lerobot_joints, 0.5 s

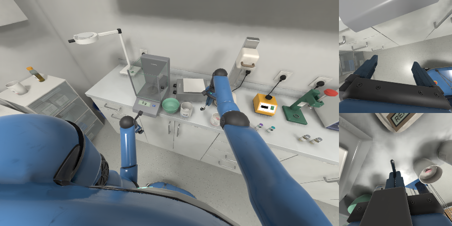R joints -13 66 32 1 -99 42, 721 -61 976, -3 1 -100, -48 -88 1, 6. L joints 26 -6 124 0 -92 131, 435 386 864, 40 19 -90, -33 -88 -33, 94. Torso joints 648. Camera 102 24 1567, 59 20 -78, 32 -95 0
{"right_j1.pos": -13.2, "right_j2.pos": 65.8, "right_j3.pos": 31.6, "right_j4.pos": 1.2, "right_j5.pos": -99.0, "right_j6.pos": 41.8, "right_grip.pos": 7, "left_j1.pos": 25.6, "left_j2.pos": -6.1, "left_j3.pos": 124.4, "left_j4.pos": 0.1, "left_j5.pos": -92.3, "left_j6.pos": 130.7, "left_grip.pos": 100, "t1.pos": 647.6}

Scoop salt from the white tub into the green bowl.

{"right_j1.pos": -13.2, "right_j2.pos": 65.6, "right_j3.pos": 30.9, "right_j4.pos": 1.2, "right_j5.pos": -98.2, "right_j6.pos": 41.8, "right_grip.pos": 0, "left_j1.pos": 25.6, "left_j2.pos": -6.4, "left_j3.pos": 123.6, "left_j4.pos": 0.1, "left_j5.pos": -91.2, "left_j6.pos": 130.7, "left_grip.pos": 100, "t1.pos": 659.1}
